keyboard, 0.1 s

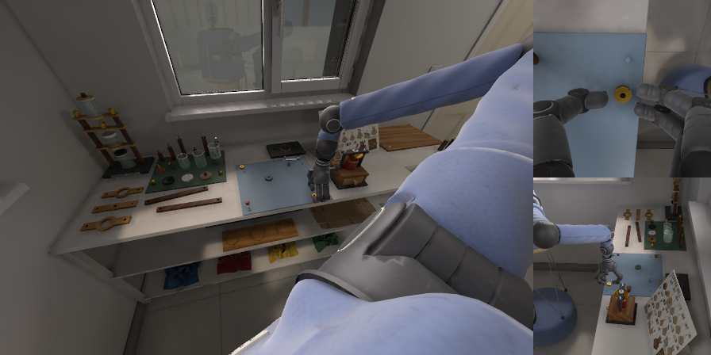R 219 603 565, 0 100 0, 17 0 -99, 35, tips 0 -30 158, 15 28 160, -15 28 160. Base. Camera 628, 0 66 75, 100 0 0

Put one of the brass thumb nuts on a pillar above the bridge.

> a1 f4 x1
